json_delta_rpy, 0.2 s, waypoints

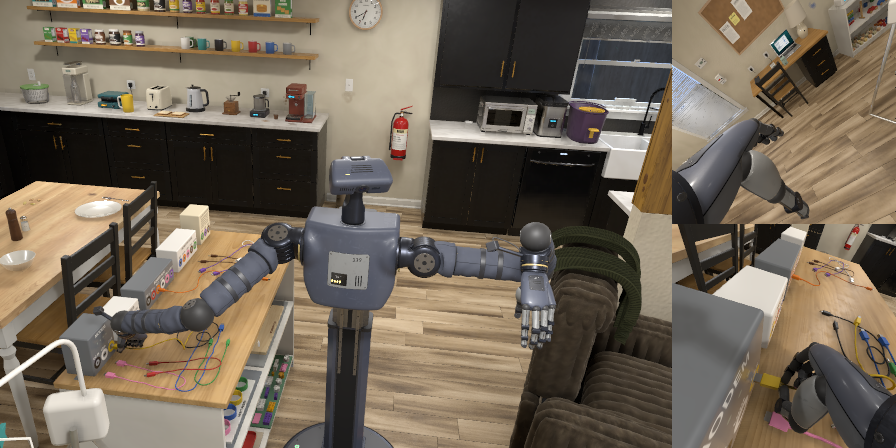R 148 -761 30, 7 -37 -93, -99 12 -12, 0, tips 16 37 107, 19 53 109, 7 44 68, -10 41 60, -21 40 54. L 410 453 472, 0 0 -100, -100 0 0, 96, tips 15 12 123, 21 -106 124, 4 -106 125, -13 -107 122, -28 -104 102. Base. Camera 1484 120 1198, -90 -11 -42, -13 99 4

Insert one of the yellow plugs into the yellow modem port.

{"right": {"position": {"x": 0.2, "y": -3.0, "z": -0.1}, "rotation": {"roll": -0.1, "pitch": 0.0, "yaw": 0.0}, "thumb": {"thumb_x": 1.6, "thumb_y": 4.5, "thumb_z": -1.6}, "index": {"index_x": 0.7, "index_y": -4.1, "index_z": -2.2}, "middle": {"middle_x": -0.1, "middle_y": -0.1, "middle_z": -0.7}, "ring": {"ring_x": -0.1, "ring_y": -0.1, "ring_z": 0.0}, "little": {"little_x": -0.2, "little_y": -0.1, "little_z": 0.1}}, "left": {"position": {"x": 0.0, "y": -0.7, "z": 0.3}}, "base": {"forward": -0.1, "left": 0.0, "turn_left": 0.0}}
